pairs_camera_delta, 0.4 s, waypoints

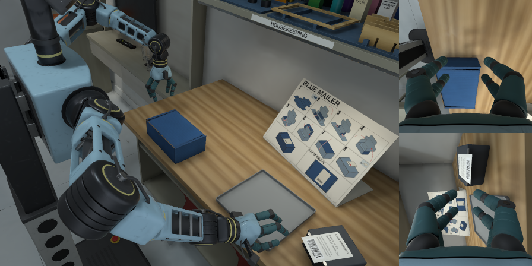R 202 261 773, 88 17 44, -39 78 49, 27, tips 19 -22 131, 19 22 131, -19 22 131, -19 -22 131. L -163 -167 1254, -5 79 61, 81 -33 49, 63, tips 18 40 131, 19 -39 131, -19 -40 131, -19 40 131. Base. Camera 1642, 4 -79 -61

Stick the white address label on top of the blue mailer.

R: position x=+48 y=+37 z=-10 rotation rx=+1.8 ry=+10.8 rz=-5.3 grip=+1 thumb thumb_x=+0 thumb_y=+0 thumb_z=+0 index index_x=+0 index_y=+0 index_z=+0 middle middle_x=+0 middle_y=+0 middle_z=+0 ring ring_x=+0 ring_y=+0 ring_z=+0 | L: position x=+0 y=+0 z=+0 grip=+1 thumb thumb_x=+0 thumb_y=+0 thumb_z=+0 index index_x=+0 index_y=+0 index_z=+0 middle middle_x=+0 middle_y=+0 middle_z=+0 ring ring_x=+0 ring_y=+0 ring_z=+0 | base forward=+0 left=+0 turn_left=+0.0
